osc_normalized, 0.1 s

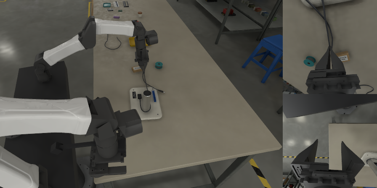R 250 -283 129, -2 -3 -100, 25 97 -3, 75. L 595 220 32, 13 -1 -99, -96 26 -13, 2. Camera 296 -540 694, 24 65 -72, 94 -33 2

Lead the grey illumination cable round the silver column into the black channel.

[0.000, 0.000, 0.000, 0.000, 0.000, 0.000, -1.00, 0.003, -0.001, -0.045, -0.005, 0.003, -0.003, 1.00]
